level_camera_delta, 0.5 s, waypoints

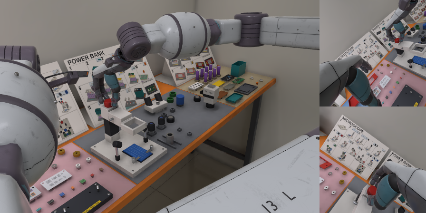R -185 423 848, -1 100 2, -77 -2 63, 35, tips 21 31 153, 30 87 154, 5 86 155. L -297 384 565, 0 100 0, 48 0 -88, 119, tips 22 14 152, 30 -130 154, 6 -130 154. Base. Camera 608, -1 47 88, 100 2 0

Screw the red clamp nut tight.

R503499502499403500501t500499500i500499500m501501500 L500500500 B500500500
